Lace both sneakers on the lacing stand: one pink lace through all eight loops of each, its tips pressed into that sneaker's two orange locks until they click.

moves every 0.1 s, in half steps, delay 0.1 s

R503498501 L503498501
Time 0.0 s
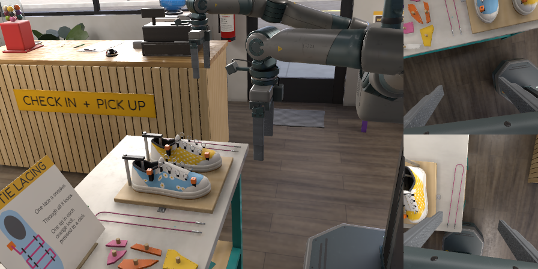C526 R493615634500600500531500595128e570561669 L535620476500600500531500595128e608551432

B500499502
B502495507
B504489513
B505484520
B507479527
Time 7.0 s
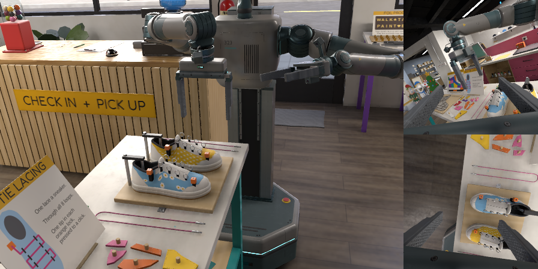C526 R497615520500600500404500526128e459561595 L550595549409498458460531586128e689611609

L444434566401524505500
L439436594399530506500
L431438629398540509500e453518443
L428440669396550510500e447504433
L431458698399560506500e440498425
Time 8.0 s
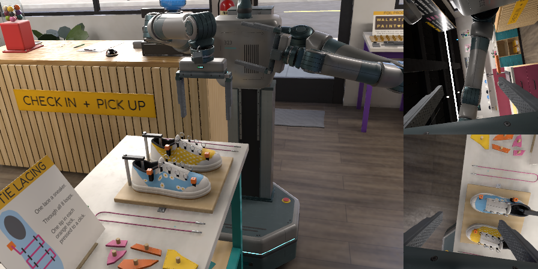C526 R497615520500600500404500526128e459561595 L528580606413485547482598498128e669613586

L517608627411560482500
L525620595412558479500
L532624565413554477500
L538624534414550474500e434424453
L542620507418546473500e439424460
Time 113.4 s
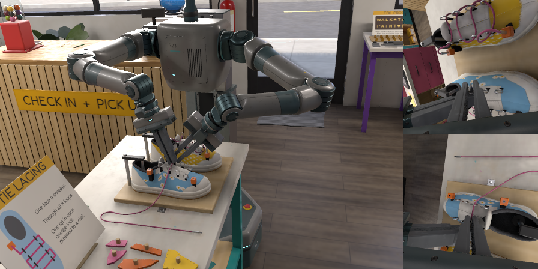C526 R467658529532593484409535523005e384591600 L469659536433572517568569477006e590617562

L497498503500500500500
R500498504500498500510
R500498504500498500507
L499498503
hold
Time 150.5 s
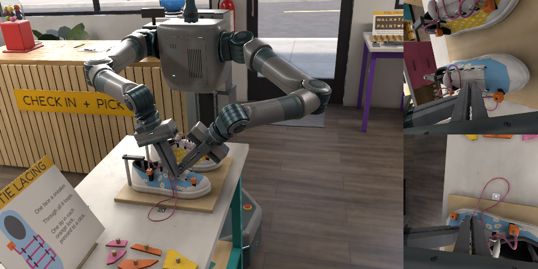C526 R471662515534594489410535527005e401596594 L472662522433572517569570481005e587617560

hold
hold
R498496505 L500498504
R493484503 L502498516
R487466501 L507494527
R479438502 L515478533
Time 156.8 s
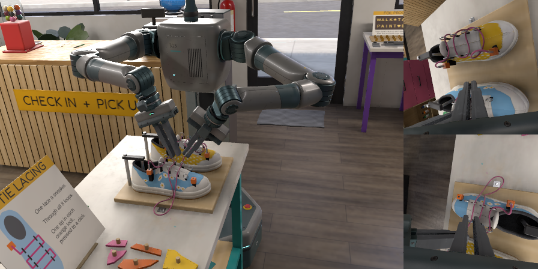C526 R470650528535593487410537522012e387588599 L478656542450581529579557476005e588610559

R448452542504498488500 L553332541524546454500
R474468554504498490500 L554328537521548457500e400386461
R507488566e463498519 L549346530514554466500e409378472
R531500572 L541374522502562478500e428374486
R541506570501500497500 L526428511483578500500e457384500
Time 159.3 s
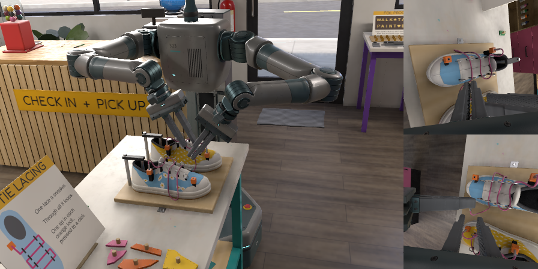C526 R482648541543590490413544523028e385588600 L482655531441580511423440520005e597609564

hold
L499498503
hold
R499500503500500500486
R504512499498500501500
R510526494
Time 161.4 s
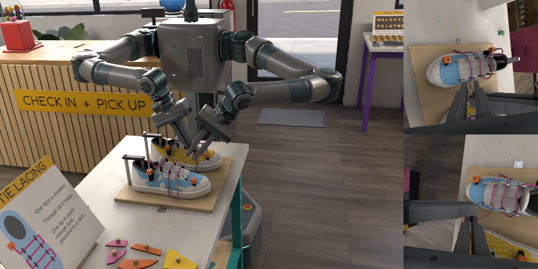C526 R485654538542590489413544523004e389592598 L482655531441580511423440520012e597609565

L501494497
L503486486
R500502506498498501500 L506486476502502499500
R501512513 L511494474
R500526517496498501500 L513510478506504498500
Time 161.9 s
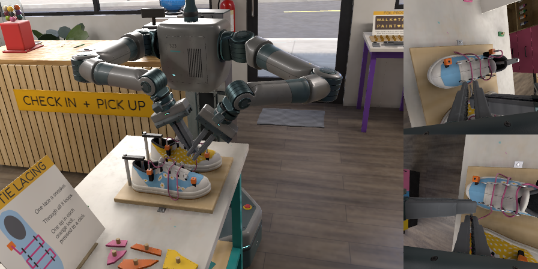C526 R485655538542590489413544523005e389592598 L483654529440580511423440520012e596609564

R499540518492496501500 L511522480506504498500
R495548515488494503500 L505528485506504498500
R491550510486492503500 L499528492
R491540504488492503500 L495522498502502499500
R494524502
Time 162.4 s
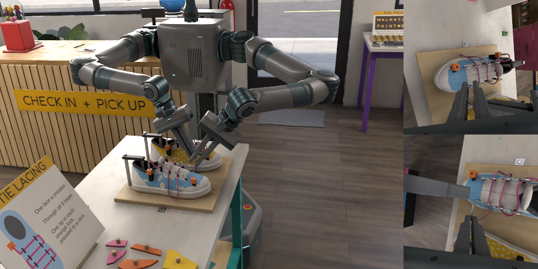C526 R485662541541590485412544518005e386596599 L484658525442580515423440520012e594611563

hold
hold
hold
hold
R497496493496502501500
R494496481494502502500 L498500501
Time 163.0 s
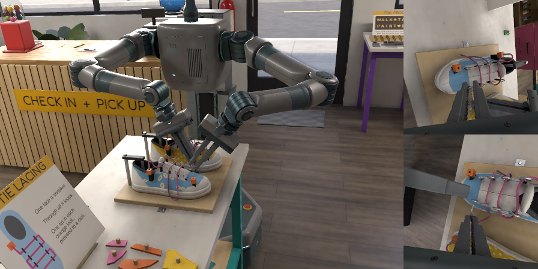C526 R484666541541590483411543514005e386598600 L484659525442580516423440520012e593612563

R494494470494502502500 L493506503
R492494464 L484516504
R494494468 L480522508
R493496477 L480524508
R495498487 L485518510
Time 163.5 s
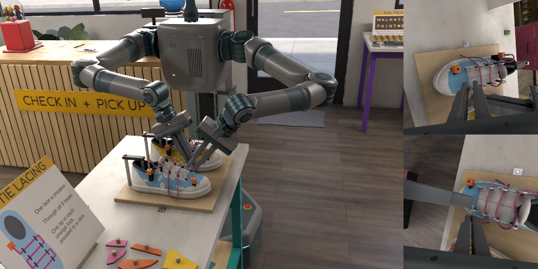C526 R483665535540590481411543514005e388597599 L482662525442580516423440520012e592613562

L491512510498498501500
hold
hold
hold
hold
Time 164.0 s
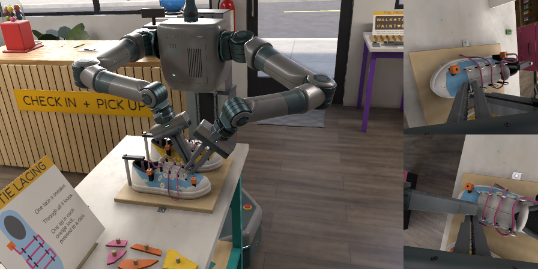C526 R483665533540590481411543514005e388598598 L480665526442580515423440520012e591614562

L497498503499500498488
hold
hold
hold
R501496502497500499510
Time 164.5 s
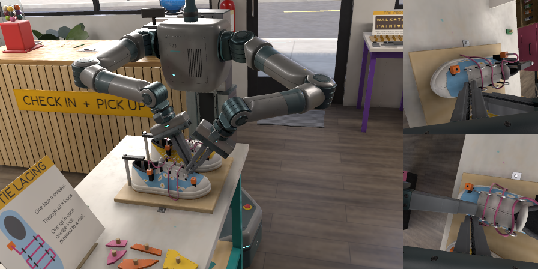C526 R482665533540590481411543514005e388598598 L480665526442580515422440520005e591614562

R501496502497500499507
hold
R497498503
R498496505 L500496500
R494484511 L498496490
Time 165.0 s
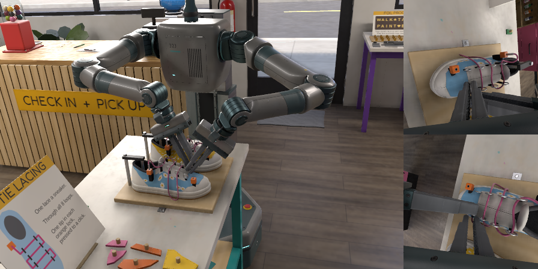C526 R483665533540589480411543514012e388597599 L480665526442580515422440520005e591614562

R487468516 L495492478
R480442519 L498480468
R477426513502502499500 L500466463500502500500
R488426481514504497500 L504464466508508499500
R500440451526508494514 L505468474516512496500
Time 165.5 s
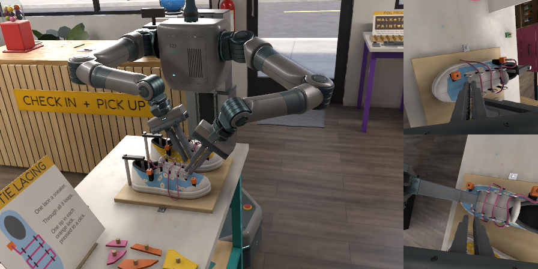C526 R480658535540589480411543514012e385593600 L480662521442580515423440520005e589613560

R507468443524506495500 L503480486
R507492454516504496500 L501488493509506496500
hold
hold
hold
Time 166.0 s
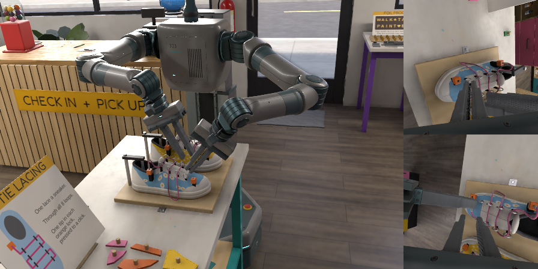C526 R481652526542590490413543523026e394592596 L481659517445580525423440520005e582612557

R498498501
hold
hold
hold
R505512502499500498488
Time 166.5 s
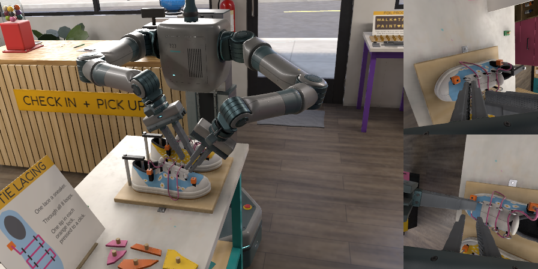C526 R480652526542590490413543523026e394592596 L481658518445580525422440520005e582612557

R513526499
R516534496
R516532496
R510522498
R506512500
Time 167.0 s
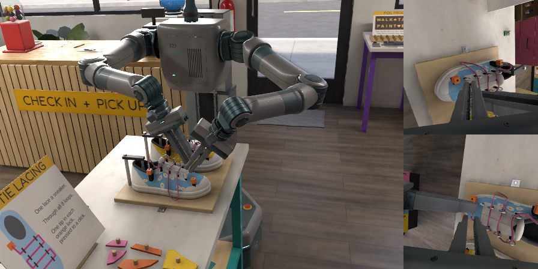C526 R482656525543590490413544523014e396595596 L481658518445580525422440520005e582612557

R501504502498502501500
R499500503498502501486
hold
hold
hold
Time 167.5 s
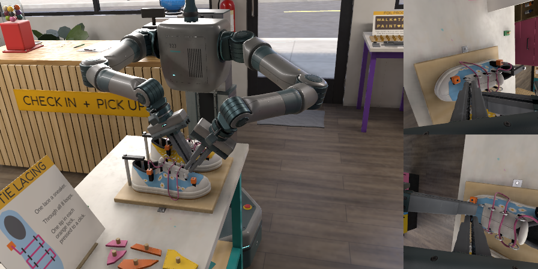C526 R483658525542590489413544523004e397596596 L481658518445580525422440520005e582612557

L499498503500500500510
L499498503500500500507
hold
hold
R497498503502498499500
R493498509514498497500 L498494490
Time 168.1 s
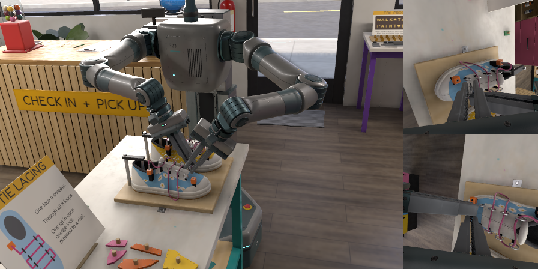C526 R483658524542590489413544523005e397596596 L481658518445580525422440520012e582612557

R488498513526496494500 L499490477
R483504517536496492500 L498488468496496501500
R484510519537494491500 L500492472494494502500e491494495
R490516517530496494500 L497498477494490502500e503494501
R494516511520498496500 L497502482493488503500
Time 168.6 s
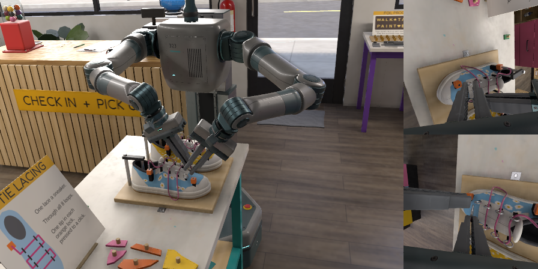C526 R481659526546589505414543528005e402599594 L481657513444580523422440519012e581611556

R496516500 L494506490494488500500
R493514488502500499500 L492510497494490500500
R493512477492500501500 L491512504
R491512473480502504500 L490514508498496501500
R493510473470504506500 L485520510
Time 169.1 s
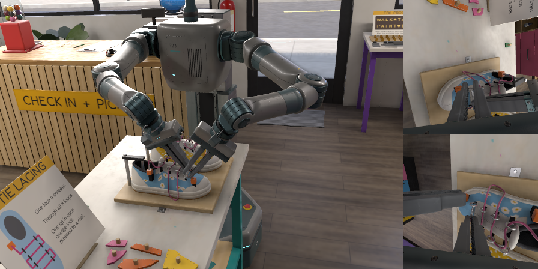C526 R480663525547587512415542531005e408602593 L480659511442580516422440516012e582611557

R493506477464506508500 L482526514
R495500487472504505500 L480526515
L484520513
L491512510
L496506506500500500488
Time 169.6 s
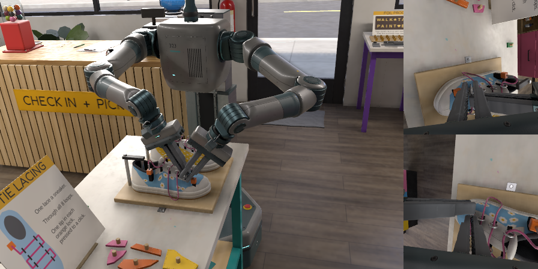C526 R479664521544590494414544525005e400601595 L477664513442580516422440516012e582613557

hold
hold
R499498503 L498498505
R499498503500500500510
R499498503500500500507
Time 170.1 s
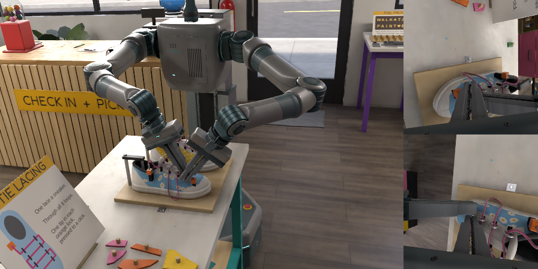C526 R479664521544590494414544525005e400601595 L476665513442580515422440515005e582614557

hold
hold
R495498504 L496498501
R494484507e502484499 L494498491
R491468510498500501503e492476501 L493498481
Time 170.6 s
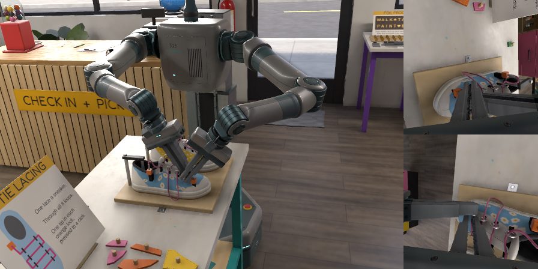C526 R480664520544590494414544525011e400601595 L476665513442580516422440516005e582614557

R486456512 L490492474498496501500
R483452511 L490478470498490501500
R478448509497502497500 L490452465498474501500
R473442502491506493500 L493428462500456500500
R474438493480512487500 L495406465504438500500
